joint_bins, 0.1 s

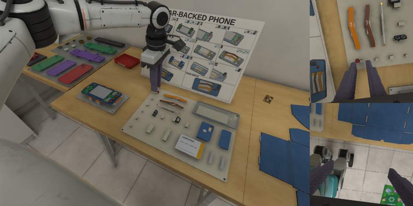R joints 170 58 -122 107 -41 115 -132, 279 -304 1199, 0 0 -100, 0 -100 0, 128. L joints 102 36 -107 73 102 -83 -55, 563 257 896, 0 0 -100, -100 -2 0, 22. Torso joints 317. Base. Head 28 46. Camera 141 38 1287, 61 33 -72, 47 -88 0

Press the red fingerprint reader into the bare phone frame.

128 128 128 128 128 128 128 255 128 128 128 127 129 127 140 44 128 128 128 128 128 128
